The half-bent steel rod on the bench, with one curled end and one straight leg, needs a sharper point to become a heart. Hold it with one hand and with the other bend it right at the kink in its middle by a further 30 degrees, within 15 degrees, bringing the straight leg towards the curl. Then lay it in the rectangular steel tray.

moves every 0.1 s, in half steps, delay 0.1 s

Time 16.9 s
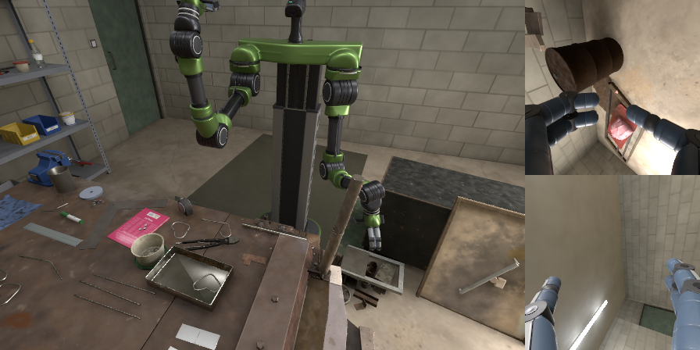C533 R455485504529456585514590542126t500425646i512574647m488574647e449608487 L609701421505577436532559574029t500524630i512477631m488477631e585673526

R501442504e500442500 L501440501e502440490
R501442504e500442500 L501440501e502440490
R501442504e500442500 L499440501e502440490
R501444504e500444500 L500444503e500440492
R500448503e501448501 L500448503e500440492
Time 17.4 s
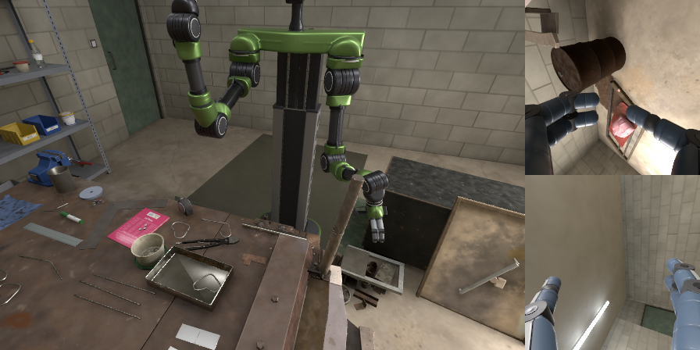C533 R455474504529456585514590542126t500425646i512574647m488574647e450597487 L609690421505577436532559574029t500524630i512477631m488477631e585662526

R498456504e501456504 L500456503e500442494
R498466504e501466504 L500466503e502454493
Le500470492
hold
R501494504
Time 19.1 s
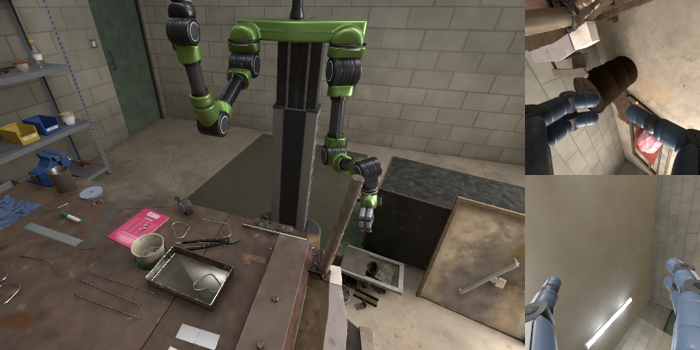C533 R448470484521426564524567570126t500425646i512574647m488574647e452605493 L589675418484576438558559556029t500524630i512477631m488477631e584654525

R464554392559500481500 L402464509499558493500
R471552412549500485500 L422472509499548493500
R475550423543500485500 L430476510500542494500
R471564412549500482500 L423476511499546493500
R461598384565500476500 L400472516500558489500
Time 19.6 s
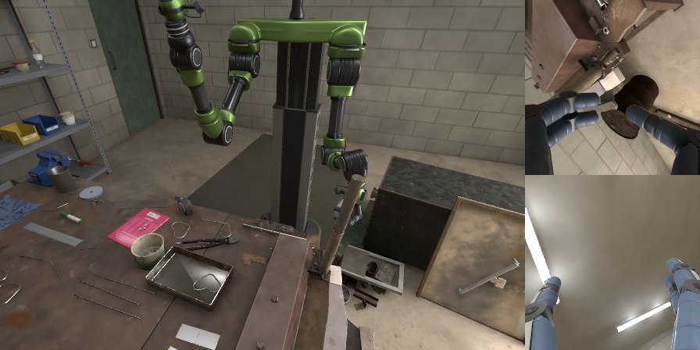C533 R442478465512407535530537588126t500425646i512574647m488574647e453614498 L572669420468578446577555533029t500524630i512477631m488477631e582654523

R452640359580500472500 L376470522501570486500
R447678348593500469500 L362470527502578482500
R447710351599500466500 L356474529501582480500
R448736366602500466500 L357480531501580477500
R451758385601500465500 L359488532501578477500
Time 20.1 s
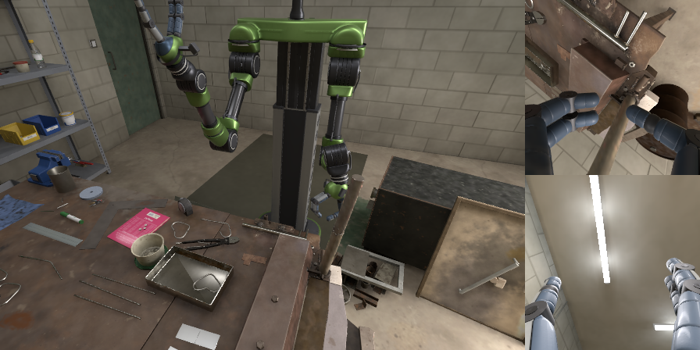C533 R432508435492403479531478592126t500425646i512574647m488574647e458631512 L547664424455582466589546492029t500524630i512477631m488477631e577652517

R453774410601498465500 L360494531501574475500
R457786436601498465500 L360500528501570475500
R463792466598498465500 L362506527503564473500
R471792492596498466500 L363510525501560472500
R479788516593498466500 L366516525501554472500
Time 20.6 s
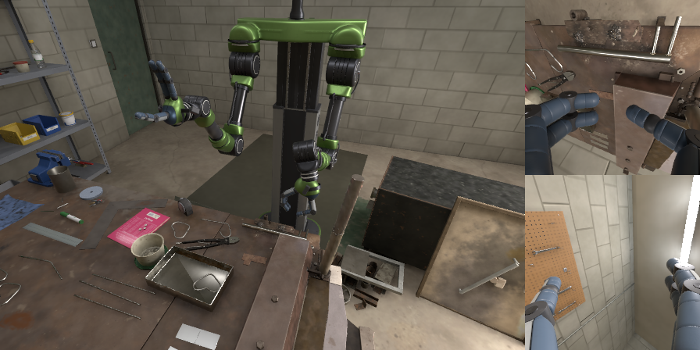C533 R423561418473439425518421558126t500425646i512574647m488574647e463644530 L520664429459590488582531452029t500524630i512477631m488477631e566649510

R490778539589498467500 L367520524501550472500
R499766558585496465500 L369522526501546472500
R510748573581496467500 L372524526498542472500
R520730584576494468500 L377526529498538472500
R527710592571494470500 L381528530497534473500
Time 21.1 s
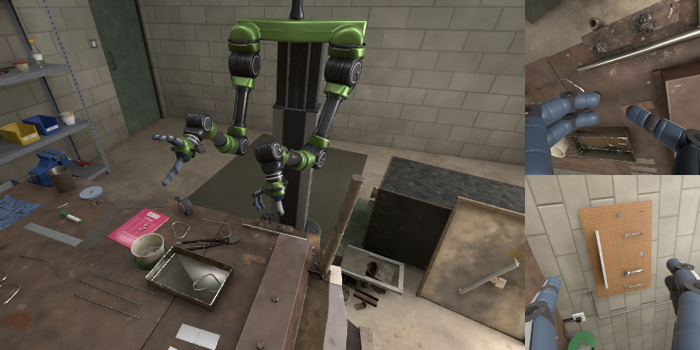C533 R421614426468495405497400506126t500425646i512574647m488574647e467650546 L496668434475597500567517428029t500524630i512477631m488477631e551644506

R533690598566494472500 L388528532495530474500
R537670599562496473500 L397528532494526476500
R540650597556496475500 L405526533494524476500
R541630592552496477500 L415524532494522479500
R540610585545496481500 L425522531492518480500
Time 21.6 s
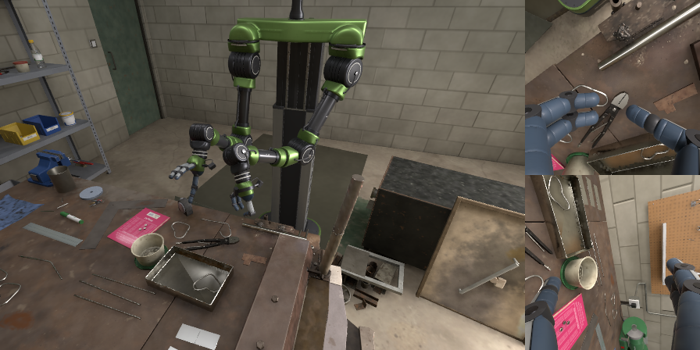C533 R427649444474539412480408465126t500425646i512574647m488574647e471653557 L475673439493600500554504416029t500524630i512477631m488477631e537636505

R532584571536496483500 L441518527494514484500
R522554548523498490500 L464512520
R513526526
hold
L500500503500502500500
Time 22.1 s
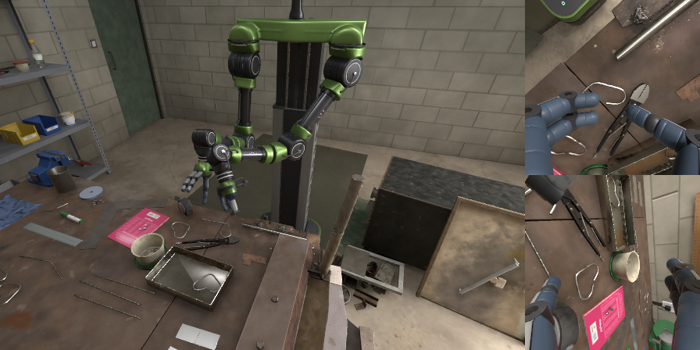C533 R432663454480557420473419448126t500425646i512574647m488574647e473654561 L466676443501600497548497412029t500524630i512477631m488477631e531633506

hold
hold
hold
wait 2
R503498497 L504500502
L506500503
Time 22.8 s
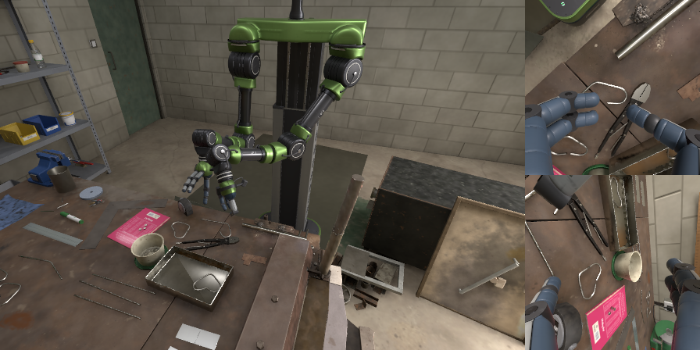C533 R432663455480558421473419448126t500425646i512574647m488574647e473654561 L466676443502600497547497412029t500524630i512477631m488477631e531632506

hold
hold
hold
R504510504494500505500 L503516500t500503500i500497500m500497500
R507520507488500511500 L503534500500504500500
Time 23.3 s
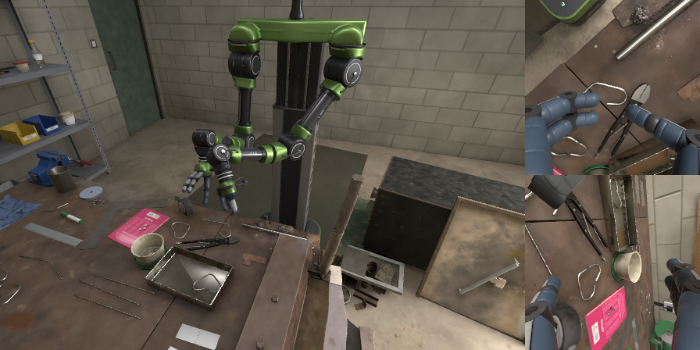C533 R432663454480557420474419448126t500425646i512574647m488574647e473654561 L466676443501600497547497412030t500524630i512477631m488477631e531633506

R511532512481500518500 L504554499501506501500t500503500
R512538516475500520500 L504566499501508501500
R512540516474500522500 L504568499501508501500
R512538516474500522500 L504566499
R511532512478502517500 L504554499500506503500
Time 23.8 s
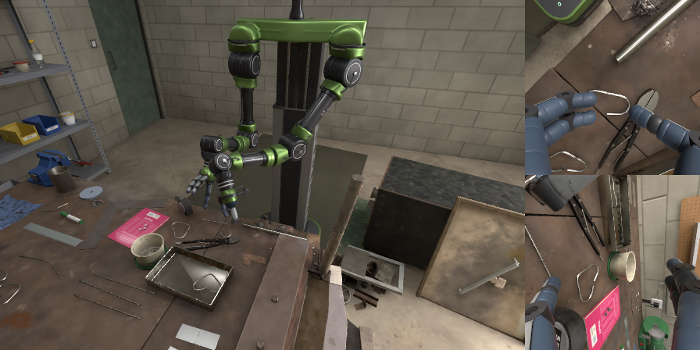C533 R434669456474543413484410460126t500425646i512574647m488574647e479655574 L467688443501600498544498410035t500527630i512475631m488475631e532634506

R508524512484502515500 L504542499
R507514507
R504508504 L503512500500502500500
R503504503
L501502501
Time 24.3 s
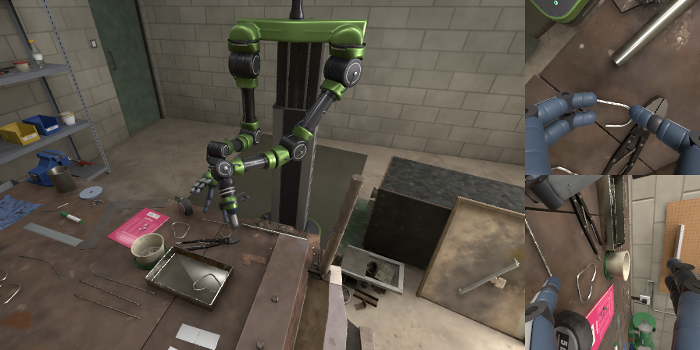C533 R435672457470535411489406467126t500425646i512574647m488574647e482654581 L467693442501600498542498409035t500527630i512475631m488475631e533634506

hold
hold
R501508501 L501506501504500499500
R501514501 L501514501509500495500
R501520501 L501518501509500495500
R500518500500498500500 L501518501
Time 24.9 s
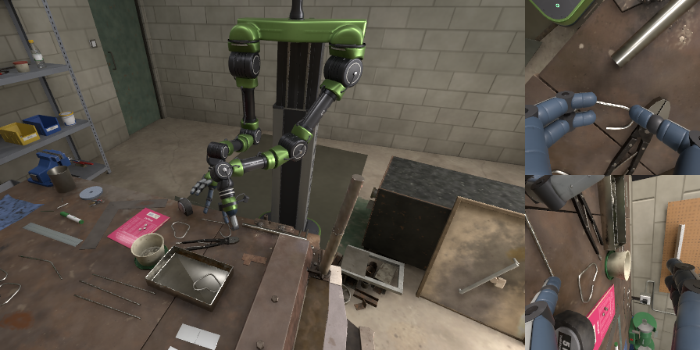C533 R435674457470535411489406467126t500425646i512574647m488574647e482654581 L466695442502600501542500409035t500527630i512475631m488475631e531632505

R500516500 L503518503
R501512499 L503514503
R501510499500498500500 L503512503
R501508499 L503510503
L503508503
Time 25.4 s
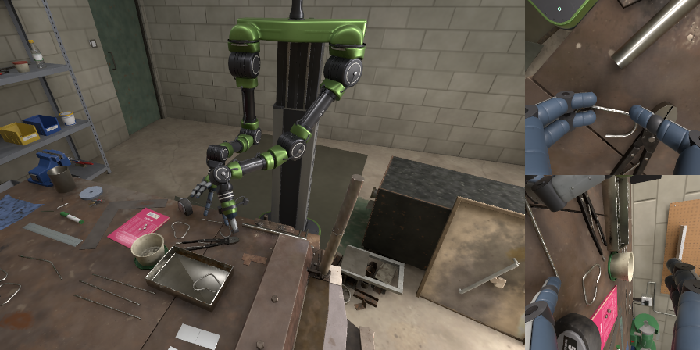C533 R434676457471535411490406467126t500425646i512574647m488574647e482654581 L466697443503600502542501409035t500527630i512475631m488475631e531632504

hold
hold
R501500501
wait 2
R501502501 L501502501
R500506500 L501506501
R501508499 L500510500
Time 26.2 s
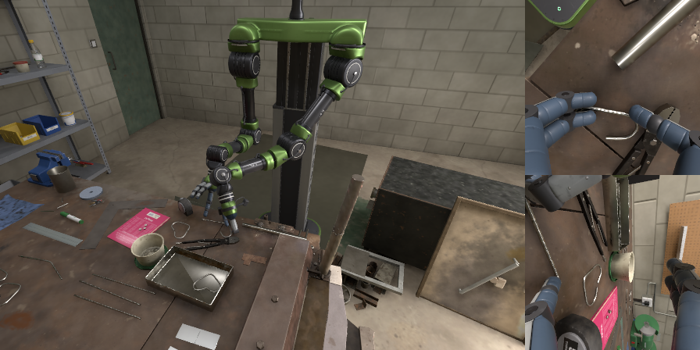C533 R434677456472535411490406467126t500425646i512574647m488574647e482654580 L466699443503600502542501409035t500527630i512475631m488475631e530632504

R500508497 L501510501
hold
hold
L503508503
hold
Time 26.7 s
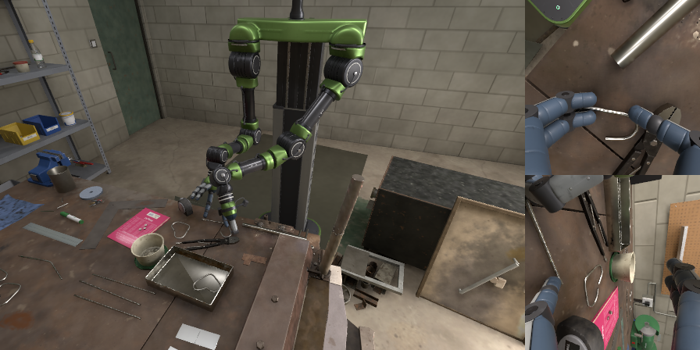C533 R434678456472535411490406467126t500425646i512574647m488574647e482654580 L466699442503600502542500409034t500526629i512475631m488475631e530631504

Lt500502502
Lm500499500
L501500501500500500500
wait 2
Lt500502502
hold
L503500503500500500500
Lt500502501
L504500502
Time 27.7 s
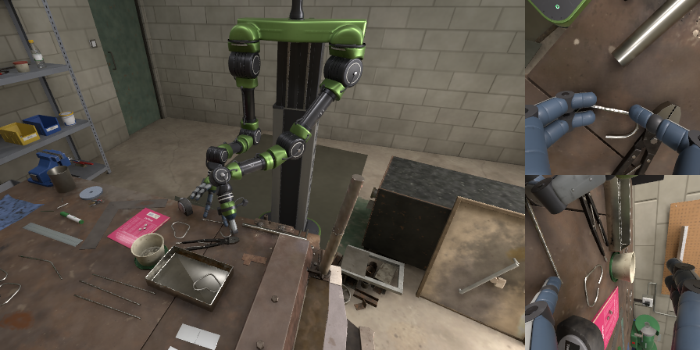C533 R434678456472535411490406467126t500425646i512574647m488574647e482654580 L466699442503600501542500409036t500527630i512475631m488474631e530631504

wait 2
R497500503500498500500 Lt500504500i500497500m500498500
R494500503500496500500 L503502503
R490502501500494500500 L504508504t500504500i500498500
R489504497499494501500 L504514504
R489504491499492501500 L504518504t500502500
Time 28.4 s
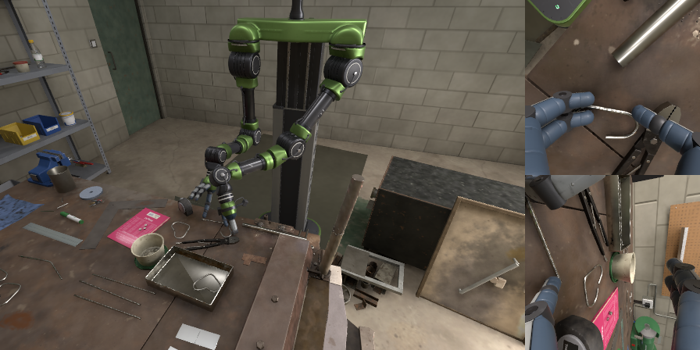C533 R433678456474535410491406467126t500425646i512574647m488574647e482654579 L466699442503600501542500409041t500530629i512472631m488472631e530631504

R491504487500490500500 L504518504501500499500
R492504483500488500500 L504518504
R494504479500488500500
R495504477500486500500 Lt500498500i500502499m500502500
R497504476500486500500t500498499 Lt500496500i500503499m500503500
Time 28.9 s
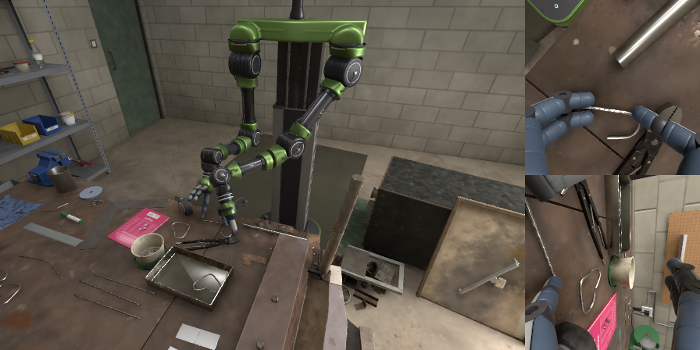C533 R431679453480535408493406466126t500426646i512574647m488574647e480655575 L466699442503600500542499409041t500530628i512473630m488472630e529631504

R497504476500486500500 Li500503499
R498504477500488500500t500497499 Lt500496500
hold
Rt500496499 L504514507501502499500t500499501i500499500m500500501
R500504494497498500500 Li500499501m500499502
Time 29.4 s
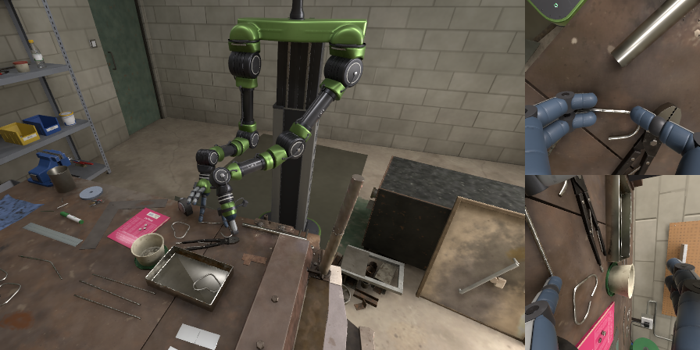C533 R431679449487535407495406465126t500426646i512574647m488574647e478655572 L466699442503600501542499409035t500528627i512475629m488475629e529631504

Rt500496498 Lt500500502i500500501
Lt500501502i500500501
hold
R502506496 Li500498501m500497502
R502508493497498500500 L505516506501504499500
R502508490497496500500 L504518507501506499500
R503508486497494500500 L504520507503508500500
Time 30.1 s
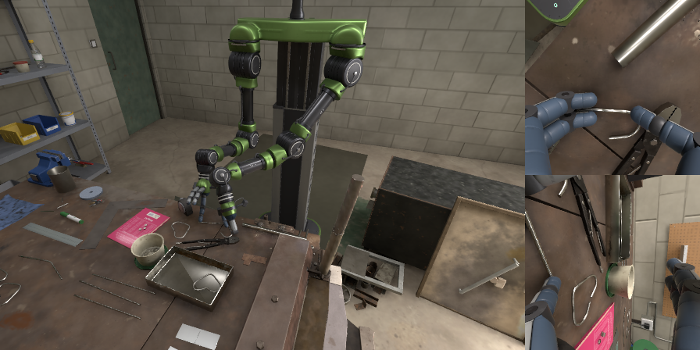C533 R431678449488536407496407465126t500425646i512574647m488574647e477655571 L466699442503600500542499409036t500528628i512475630m488476629e529631504

R504508483497494500500 L504520507503508500500i500500501
R504510480496494501500 L504522507504510499500
R504512480494494500500 L504524507503510497500m500498502
L504524507503510497500
R502514485493496498500
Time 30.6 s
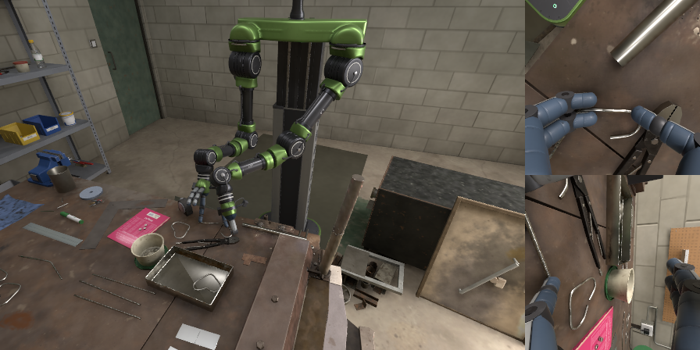C533 R431678448491537408498407463126t500424645i512574647m488574647e476655568 L466699442503600500540499408037t500529628i512475630m488476629e529630504

L504524507m500497502
hold
Rt500498499
hold
hold
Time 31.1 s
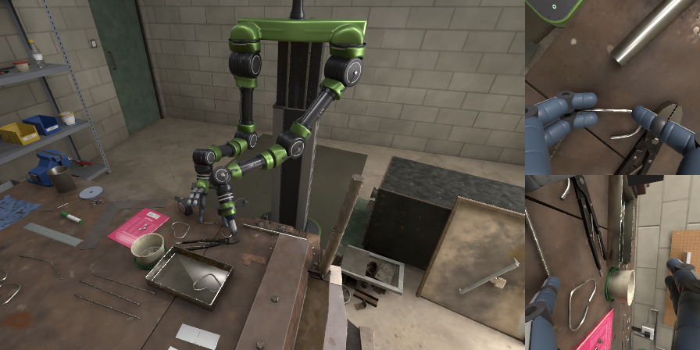C533 R431678447492538408498408462126t500424645i512574647m488574647e476655567 L466699442503600500540499408037t500529628i512475630m488476629e529630504

R504512483490498498500 L504524507501510499500
R505510479490496498500 L504524507501512499500
R505510476490494498500 L504524507501514499500
R505510473490492498500t500499500 L502524509504516499500
R505510473490492498500 L502524509504516499500
R507510472490492498500t500501501 L502524509504518499500
